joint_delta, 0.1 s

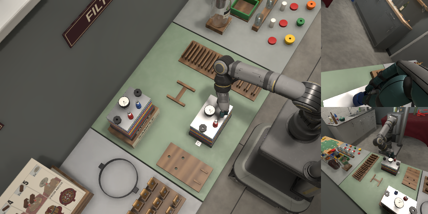R joints 116 -21 120 97 50 94 -125, 376 179 947, 0 1 -100, -51 86 1, 4, tips 13 30 105, 19 47 106, 4 46 103. Torso joints 430. Base. Camera 220 682 2215, 28 -28 -92, -83 -56 -8

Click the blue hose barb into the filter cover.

R495505496492494508512496t497506498i500499500m500501502 B500500500
